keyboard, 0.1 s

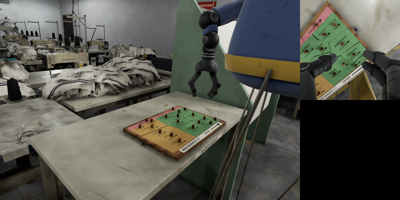R 289 275 925, 0 100 1, 100 0 1, 59, tips 0 -42 177, 15 40 178, -15 40 178. Base. Camera 427, 2 33 94, 100 -5 0

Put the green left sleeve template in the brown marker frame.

> a1 r7 w3
